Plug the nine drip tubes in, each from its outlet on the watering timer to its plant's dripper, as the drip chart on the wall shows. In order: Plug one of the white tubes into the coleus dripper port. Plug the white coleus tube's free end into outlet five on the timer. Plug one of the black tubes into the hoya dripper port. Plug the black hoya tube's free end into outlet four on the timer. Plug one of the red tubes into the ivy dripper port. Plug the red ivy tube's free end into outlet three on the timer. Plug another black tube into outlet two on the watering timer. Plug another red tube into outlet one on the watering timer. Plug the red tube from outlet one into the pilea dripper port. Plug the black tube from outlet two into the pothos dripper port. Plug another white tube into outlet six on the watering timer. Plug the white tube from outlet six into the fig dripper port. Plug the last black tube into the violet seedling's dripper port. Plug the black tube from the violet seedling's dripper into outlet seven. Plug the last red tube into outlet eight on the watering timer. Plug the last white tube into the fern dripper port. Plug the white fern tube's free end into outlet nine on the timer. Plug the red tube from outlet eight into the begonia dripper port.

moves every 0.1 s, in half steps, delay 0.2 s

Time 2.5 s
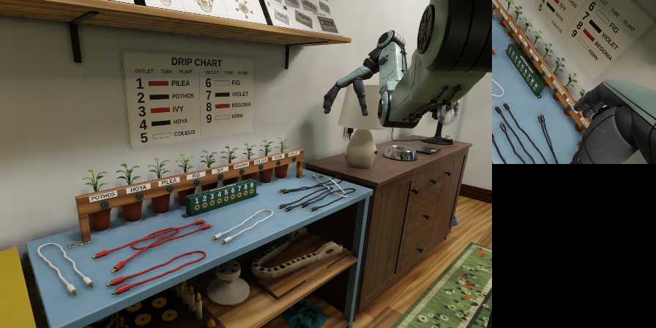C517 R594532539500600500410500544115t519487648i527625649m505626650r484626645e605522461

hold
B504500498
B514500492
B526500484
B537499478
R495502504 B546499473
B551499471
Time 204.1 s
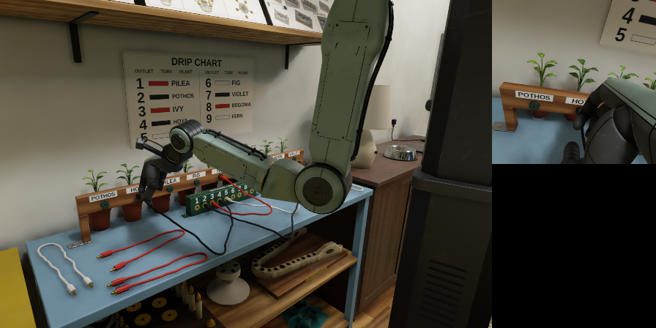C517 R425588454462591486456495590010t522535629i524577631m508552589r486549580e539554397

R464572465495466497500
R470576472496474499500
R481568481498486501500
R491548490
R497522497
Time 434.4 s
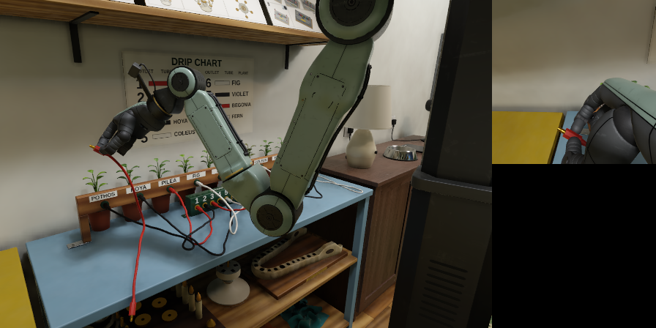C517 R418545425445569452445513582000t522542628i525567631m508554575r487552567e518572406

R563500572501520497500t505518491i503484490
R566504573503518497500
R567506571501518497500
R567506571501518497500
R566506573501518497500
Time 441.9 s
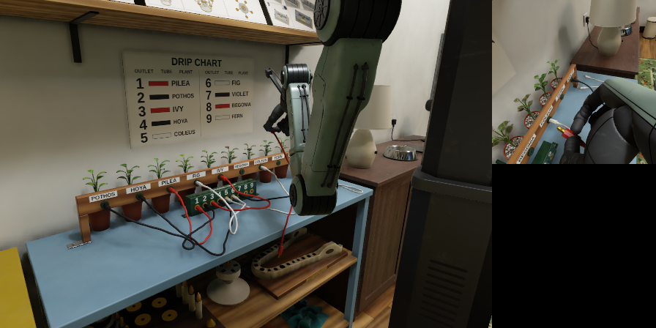C517 R524550519446578532569519570000t524542629i525567631m508554575r487552567e542571426

hold
hold
hold
hold
hold
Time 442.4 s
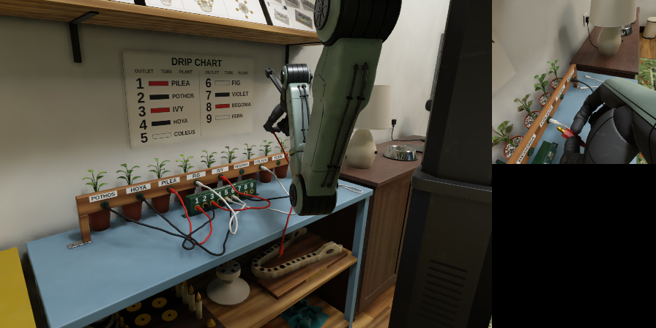C517 R524550519446578532569519570000t524542629i525567631m508554575r487552567e542571426

hold
hold
hold
hold
hold
hold
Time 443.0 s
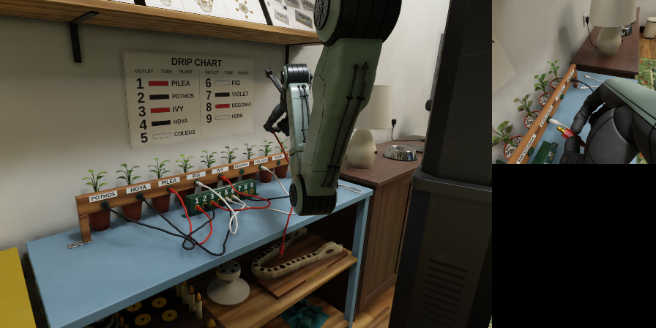C517 R524550519446578532569519570000t524542629i525567631m508554575r487552567e542571426

hold
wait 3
R508486525503492501500
R518472549503482503500
R523464564502476506500t503512494i501490495m500500501r500500501
R527460571504474505500t503514493i502488494
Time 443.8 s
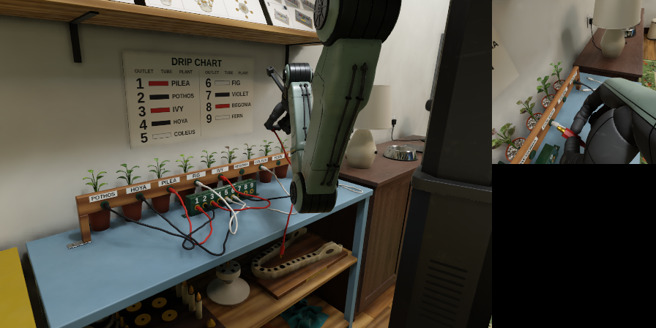C517 R525547524444577529564519574000t524542629i525567631m508554575r487552567e544569431

R527458571504474505500t503516492i502487493
R525458570504474507500t503517490i502485491
R525458570504476507500t503519489i501482489
R527460571502478508500
R533474571501484504500
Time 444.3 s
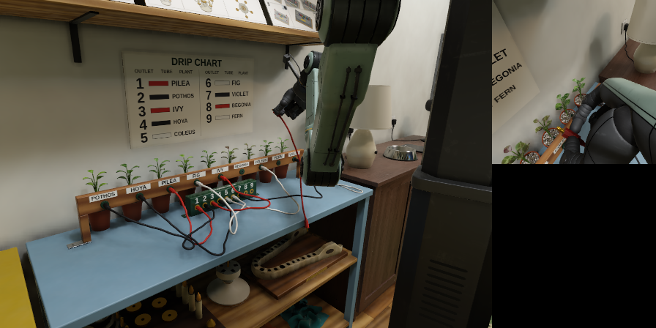C517 R531537541434573517545520587000t524542629i526567631m508554576r487552568e551560448

R539490567499494498500
R537516549498512492500
R532540528494526489500
R526552510494532487500
R522552503494534487500
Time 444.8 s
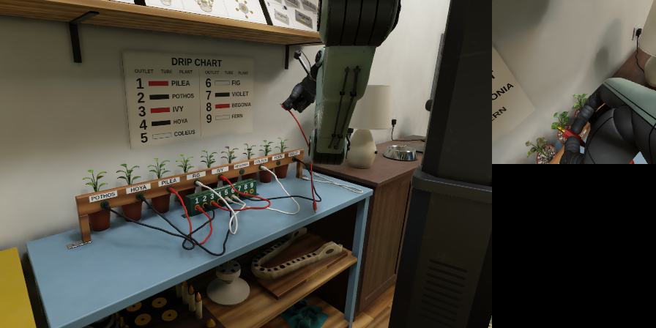C517 R542537558435575514544522587000t524542629i525567631m508554576r487552568e558550461

R519552500492534488500
R519550500492532488500
R515540500493524492500
R510528499496518493500
R504516499t503518490i503484491
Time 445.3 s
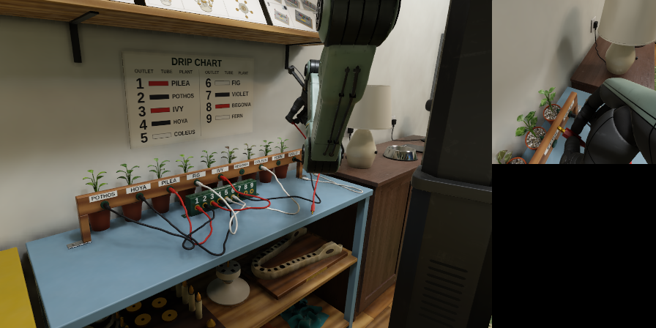C517 R548550559448582525568522570000t524542629i525567631m508554576r487552568e553555456

Rt503514492i502488493m500500499r500500499
Rt502510495i501492496
hold
hold
hold
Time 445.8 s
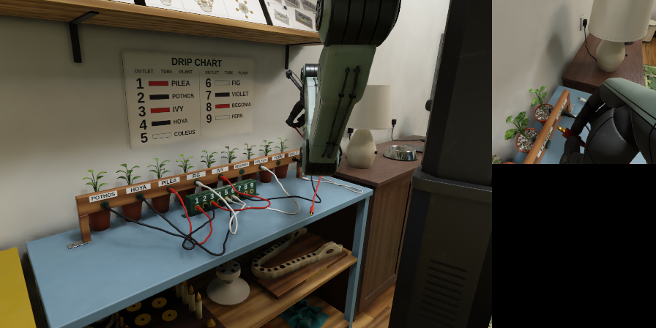C517 R549552559451583526571521567000t524542629i524567631m508554575r487552567e551555455

hold
hold
hold
hold
hold
hold
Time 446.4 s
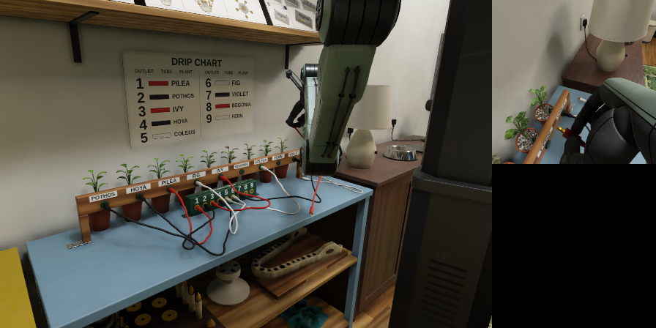C517 R549552559451583526571521567000t524542629i524567631m508554575r487552567e551555455

hold
R523484501501494504500
R545474496504488505500
R541486476504488505500t502512494i502490495m500500501r500500501
R521506453501490504500t502510495i501492496
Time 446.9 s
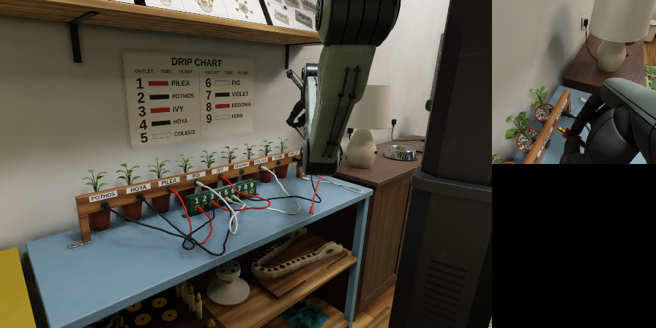C517 R552550559449582525569521569000t524542629i524567631m508554575r487552567e555554456

R496522442
R480530443t502512494i502490495
R475534447t502514493i502488494
R477534449497502499500t503515491i503487492
R481530454t503517490i503485491
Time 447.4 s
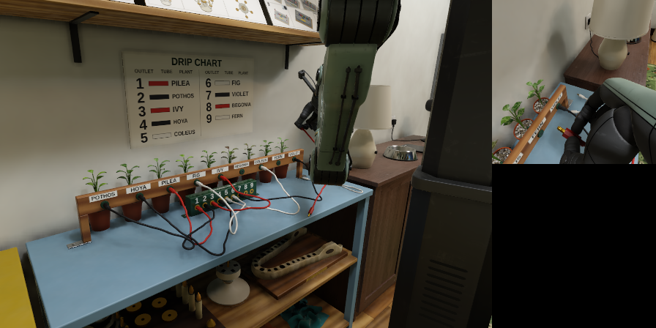C517 R553554546446581524565522573000t524542629i524567631m508554576r487552568e555563444

R483526461t503519489i503483490
R489516478t503518490
Rt502514493i500487493m500500499r500500499
Rt502509495i499491495
hold
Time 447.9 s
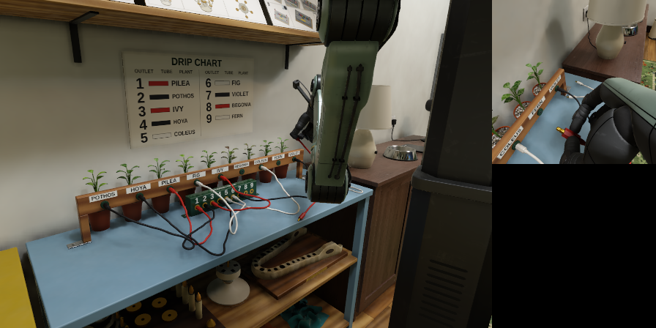C517 R549560537447581524566522572000t524542629i527567632m508554576r487552568e552567435

Ri501492496
R499498498
hold
hold
hold
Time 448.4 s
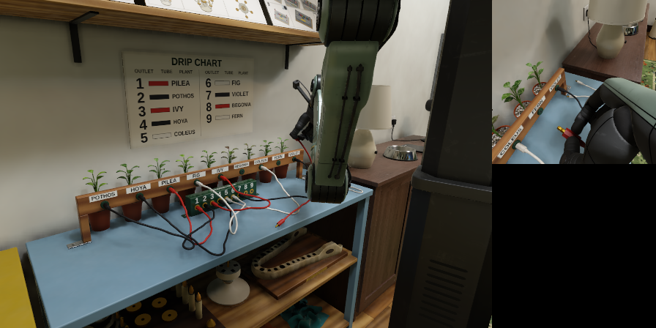C517 R549560537447582523565522572000t524542629i524567631m508554575r487552567e553567436

hold
hold
hold
R500500500
hold
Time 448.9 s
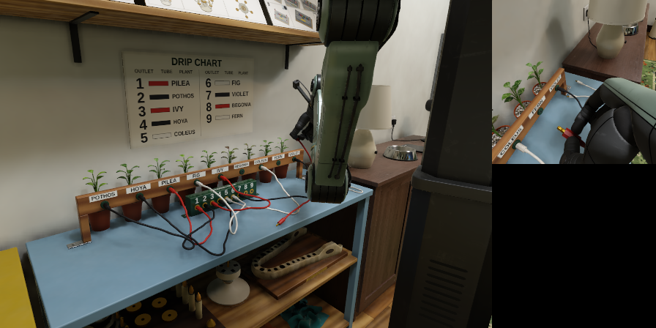C517 R549560537447582523565522572000t524542629i524567631m508554575r487552567e553567436

hold
hold
hold
hold
hold
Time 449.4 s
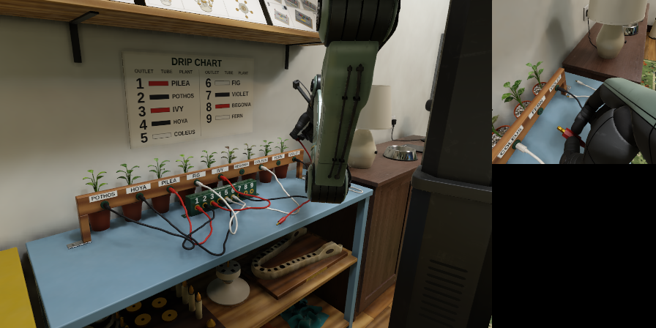C517 R549560537447582523565522572000t524542629i524567631m508554575r487552567e553567436

hold
hold
R476520504
R449542506499496498500
R432556505497494499500t502511494i502491495m500500501r500500501
R425562503497496499500
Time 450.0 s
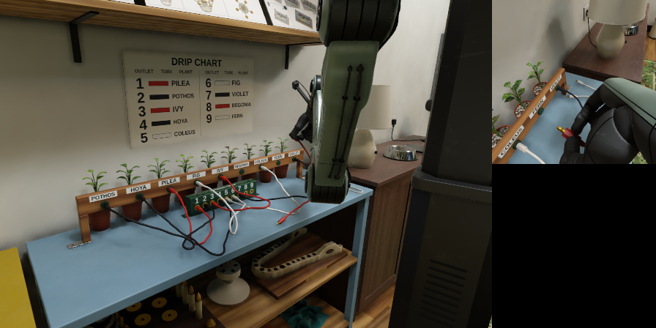C517 R547562537447581523565522572000t524542629i524567631m508554575r487552567e552567435

R423568497497498497500
R427570488494500494500t502513493i502489494
R432568478493502492500t502515492i502487493
R435570468491504490500t502514493i502488494
R443570460488504489500t501510495i501492496m500500499r500500499
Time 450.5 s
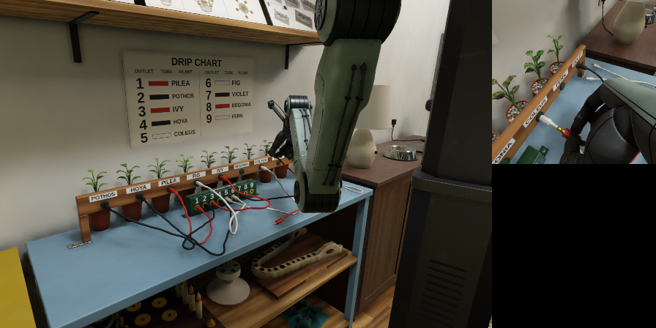C517 R527580537449584518564523574000t524542629i525567631m508554576r487552568e544571427

R450570457488506489500
R460572469491506490500
R468570485494504494500t502510495
R477566499
R486562509t502512494i502490495m500500501r500500501
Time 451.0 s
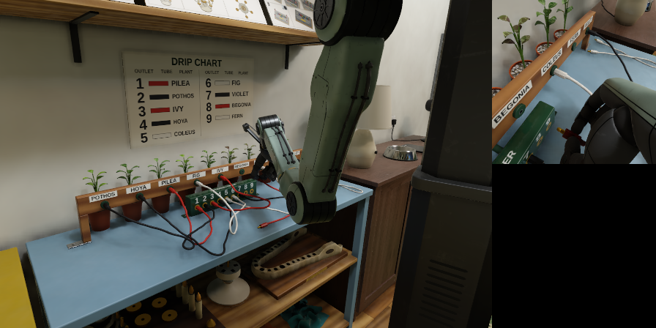C517 R512602527459591512570523568000t524542629i524567631m508554575r487552567e539573418

R489556512t502514493i502488493
R490544509500500500500t503515492i503486492
R494524506t503517491i503485491
R499508503t503516491
Rt502512494i501489494m500500499r500501499
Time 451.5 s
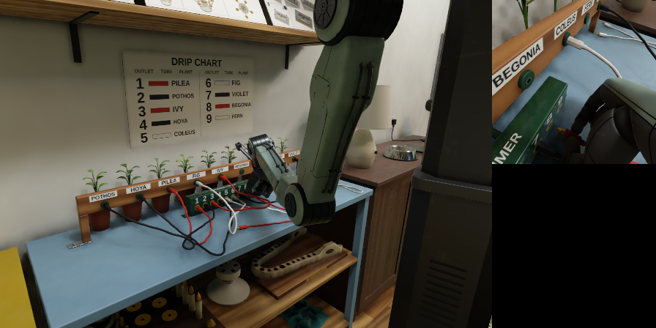C517 R508616528460591510570523567000t524542629i524567631m508554576r487552568e538573418

Rt501509495i499491495
Rr500500499
hold
hold
hold
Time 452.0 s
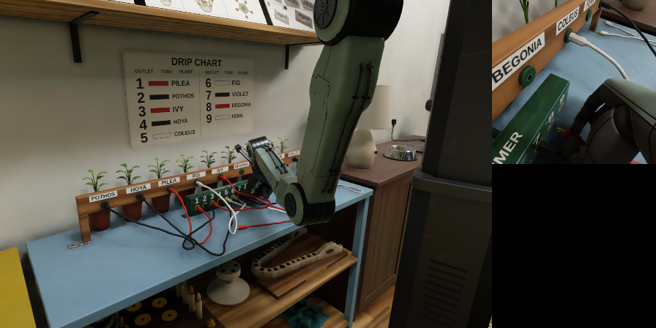C517 R508617529460591511570523567000t524542629i524567631m508554575r487553567e538573418

hold
hold
hold
hold
hold
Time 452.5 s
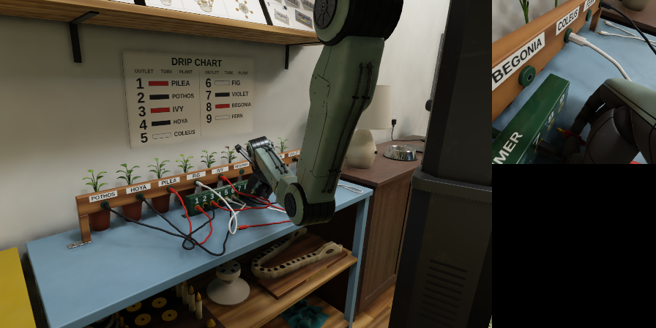C517 R508617529460591511570523567000t524542629i524567631m508554575r487552566e538573418

hold
R496496506499500498500
R492494513497500497500
R492494513
R493498511
R494500508
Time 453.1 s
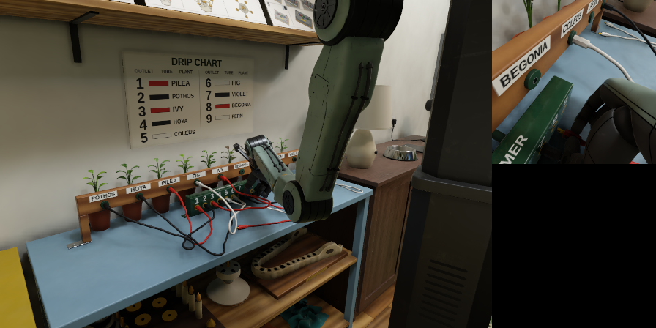C517 R507616531461592510570523567000t524542629i524567631m508554575r487552566e537572421

R496500506
Rt502512494i502490495m500500501r500500501
R497498503t502514493i502488493
Rt503516492i503487492
Rt503517491i503485491
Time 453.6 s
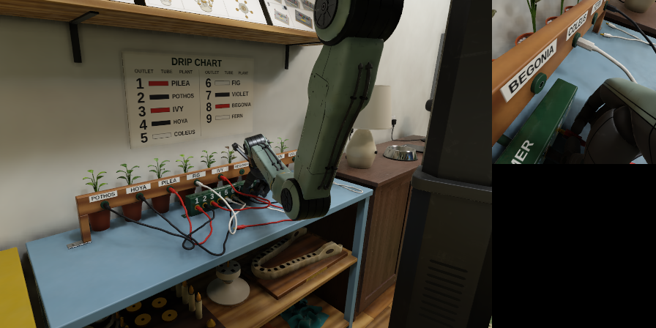C517 R506616532461592509570523567000t524542629i524567631m508554575r487552567e537572422

Rt504520489i504483489
R494496506t503519489i502481488
R490494507
R490496509i504482489
R489496510
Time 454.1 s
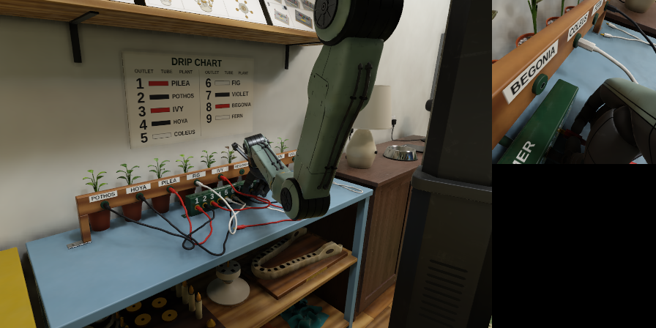C517 R506616532461592509571523567000t523543629i524568631m508554576r487552567e536572422

R487496511
R485496511
R485496511
hold
hold
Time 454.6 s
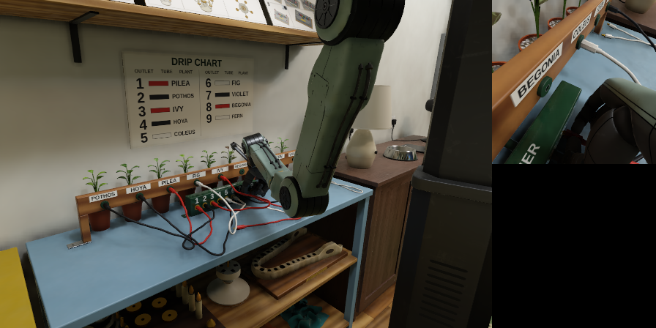C517 R504616533461592509571523567000t523543629i524568632m508554576r487552567e536571424

hold
R494496502
R497498499
R501498496
R503498495
R503498495
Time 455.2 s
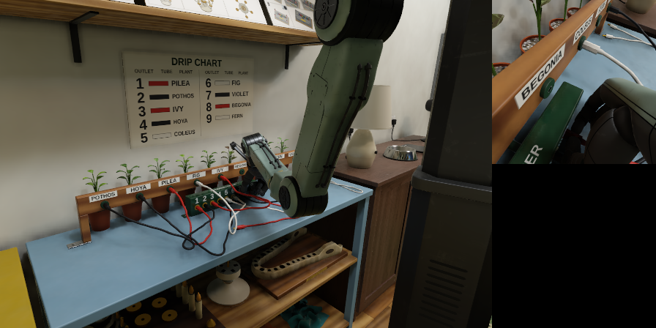C517 R504616533461592509571523567000t524543629i524568632m508554576r487552567e536571424

hold
hold
R499498498t501510495i502490495
Rt499500500i500499500
R497498499t500499500i500501500
hold
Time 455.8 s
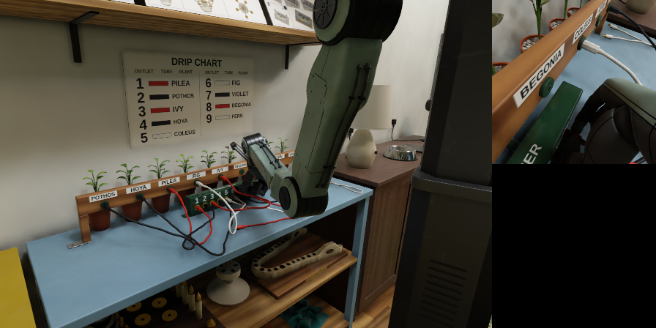C517 R505616533461592509570523567000t524542629i524568632m508554576r487552567e536571424

R498502501t500499499i500501499
Rt500498500
R500496500t500494500i499505500m500500501r500500501
R499490498t500491500i499510499m500499506r500498505
R503472495t499494500m500499507r500499506
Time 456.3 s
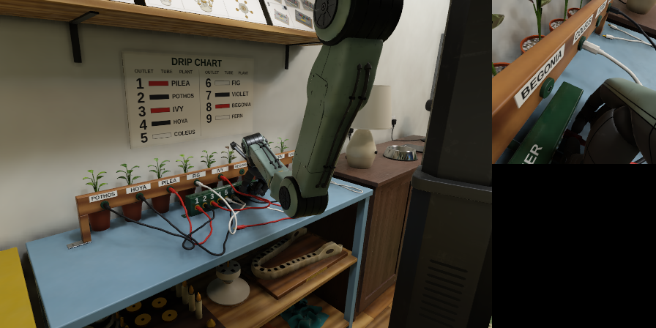C517 R504616533461592509570523567002t524541629i524570631m508554576r487552567e536571424

R504454494t499499500i500504499m500500507r500499506
R505432496i500499500m500500507r500499506
R504416499t499502500m500499506r500498505
R500406500m500499505r500498505
R498408501
